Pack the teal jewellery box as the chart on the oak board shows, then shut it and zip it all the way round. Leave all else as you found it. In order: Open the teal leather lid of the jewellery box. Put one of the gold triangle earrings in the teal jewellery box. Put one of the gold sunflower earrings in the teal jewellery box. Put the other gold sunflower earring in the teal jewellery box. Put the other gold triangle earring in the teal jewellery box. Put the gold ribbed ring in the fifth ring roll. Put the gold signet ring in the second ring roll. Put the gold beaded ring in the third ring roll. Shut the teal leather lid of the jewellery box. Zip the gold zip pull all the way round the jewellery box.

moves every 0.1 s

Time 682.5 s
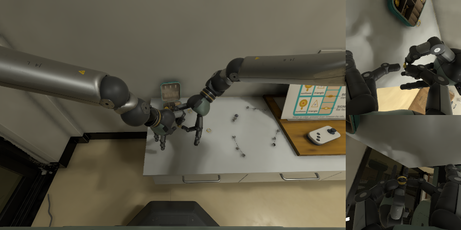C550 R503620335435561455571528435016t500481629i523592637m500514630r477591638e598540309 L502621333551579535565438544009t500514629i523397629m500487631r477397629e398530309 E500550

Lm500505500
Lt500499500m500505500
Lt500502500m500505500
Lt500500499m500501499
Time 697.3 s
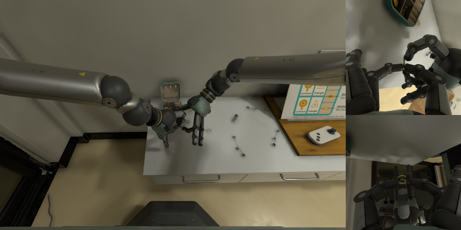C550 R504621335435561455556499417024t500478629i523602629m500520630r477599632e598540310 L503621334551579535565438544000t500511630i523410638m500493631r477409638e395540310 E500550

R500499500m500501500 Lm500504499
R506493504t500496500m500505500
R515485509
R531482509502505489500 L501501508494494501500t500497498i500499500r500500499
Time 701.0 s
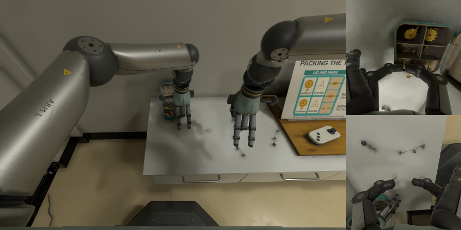C550 R555612334500600500499500400033t500474629i523603629m500524631r477599632e610514291 L506639368500600500486500599002t500512629i523408637m500493630r477408637e454542320 E500550

L499495499t500499500i500492494m500499501r500490492
L500494499t500495499i500489492
Lt500494500r500491493
L499501499t500495500
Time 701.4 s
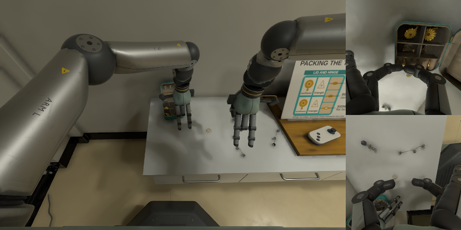C550 R555612334500600500499500400033t500474629i523603629m500524631r477599632e610514291 L506638367500600500486500599000t500509629i523398630m500491631r477398629e454541320 E500550

L499505500t500500499m500502499
L499505500t500500499i500503503m500504498r500503503
Lt500500499i500506505r500504503
Lr500504503
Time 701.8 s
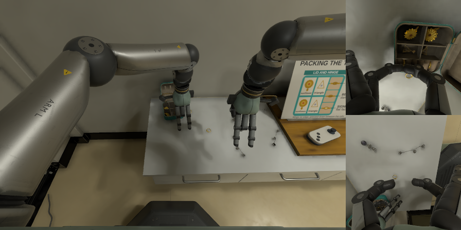C550 R555612334500600500499500400033t500474629i523603629m500524631r477599632e610514291 L506639368500600500486500599000t500509628i523399631m500493630r477399631e454542320 E500550

Lr500503503
Rt500501500m500499500 Li500504503r500505504
R489505511500504500500 L499496499r500505504
R474513529501509501500 L500491499i500503502r500503502
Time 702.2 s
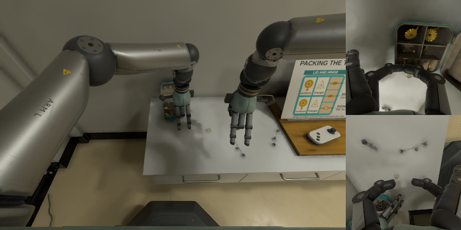C550 R552613338499600500494500400032t500475628i523603629m500524630r477599632e608514293 L506638368500600500486500599000t500508628i523405636m500493630r477405636e454542320 E500550

R464518539501512501500 L500484497r500502501
R462518541501513502500e459512534 L499480494r500501501
R463518541501513502500 L485476488t500501500i500499499m500501500r500499500e480479500
R464519541501513502500 L465474480t500504500i500495496m500497500r500495497e456468498
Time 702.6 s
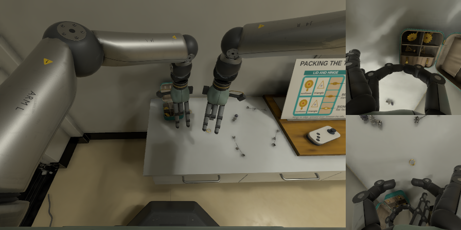C550 R536622356497600501475500403031t500475628i523603629m500524630r477599632e591520307 L501630364500600501486499599000t500509628i523406636m500493630r477405636e449536320 E500550

R463520540502513502500 L451476475500500500500t500507501i500492494m500493501r500493494
R463520539502513502500 L446480473t500507501m500492501
R468519535501511502500 L444482474i500494496m500494500
R475517527501509502500 L444483475m500497500r500497498e446480483
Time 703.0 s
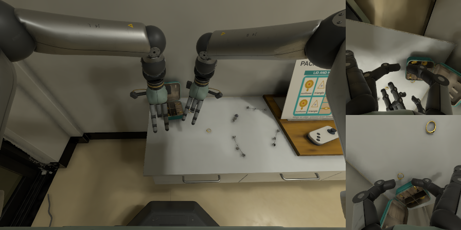C550 R522631372494600502459499409031t500475628i523603629m500524630r477599632e573529316 L479621353500600501485499599012t500515629i523398629m500486631r477402633e423525316 E500550

R485511517502506501500 L444484474t500501500e450478478
R495504506 L444484474r500496496e450484475
L444485474e450490472
L444486475500500501500
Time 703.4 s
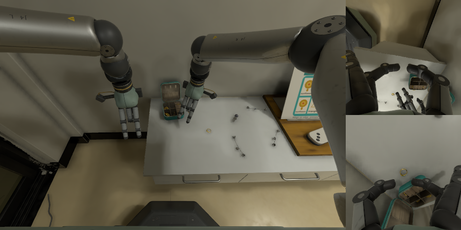C550 R519633375494600503456500410031t500475628i523603629m500524630r477599632e568533318 L455615342501600501485499599013t500516629i523399630m500486631r477399630e399517305 E500550

L451488478
L461490483
L476494489
hold
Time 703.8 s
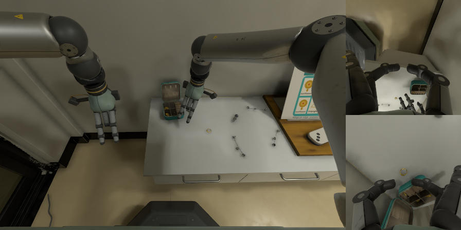C550 R520633375494600503456500410031t500475628i523603629m500524630r477599632e569533318 L441612336500600501485499599013t500516629i523399630m500486631r477398629e384517294 E500550

L499499499
L501499500
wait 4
L501499500
hold
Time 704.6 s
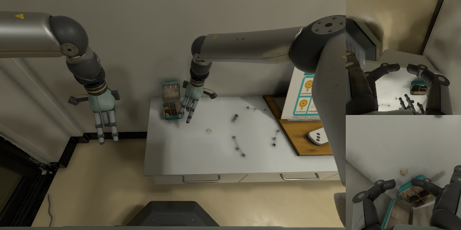C550 R520633375494600503456500410031t500475628i523603629m500524630r477599632e569533318 L441612336500600500485500599013t500516629i523399630m500486631r477398629e384517294 E500550

L501499499
hold
R499503499500501500500
R497513500500502500500
R496521500499503500500
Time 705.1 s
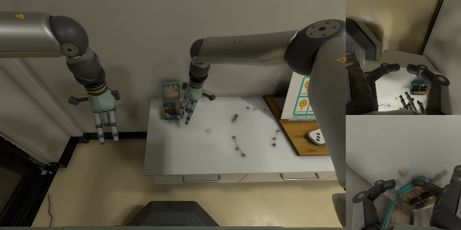C550 R519637375494600503454500411031t500475628i523603629m500524630r477599632e568535319 L441612335500600500485500599013t500516629i523399630m500486631r477398629e384517294 E500550

R497523500
R499519500
R500514499
R500509499
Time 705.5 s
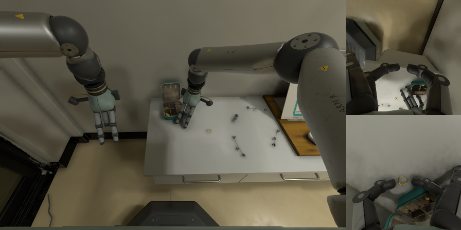C550 R518644375494600502453499412031t500475628i523603629m500524630r477599632e566541320 L441612335500600500485500599013t500516629i523399630m500486631r477398629e384517294 E500550

R500504500r500506495
Rt500500501
Rr500505495
Rm500500502r500502498
Rt500499502
R500501499
R500500499t500501501m500499501r500501499
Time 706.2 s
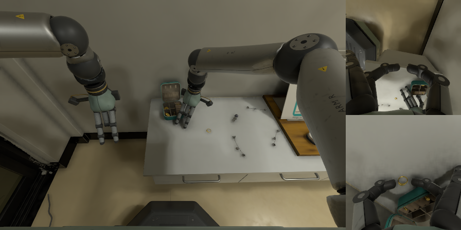C550 R518645375494600503453500412030t500476628i523603629m500523630r477602630e565541320 L441612336500600500485500599013t500516629i523399630m500486631r477398629e384517294 E500550

Rt500504501m500496501
hold
Rt500504500m500496500
Rt500503500m500495500
